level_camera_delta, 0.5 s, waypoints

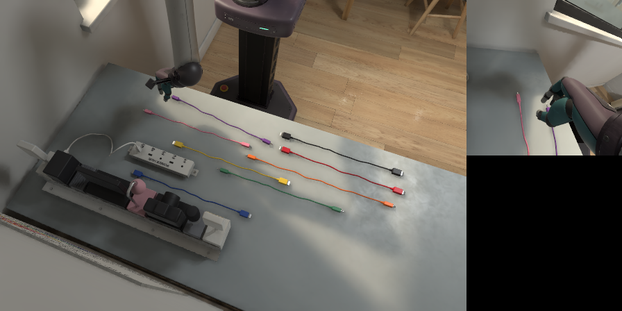R -254 920 666, -23 97 -12, -51 -1 86, 8, tips 15 31 125, 16 64 125, 6 44 74, -10 40 66, -21 39 59. Base. Camera 1797, -1 90 43, 100 1 0

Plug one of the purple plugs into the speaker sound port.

R514515529497598530499t500500499i500501500m500499500r500500500l500500500
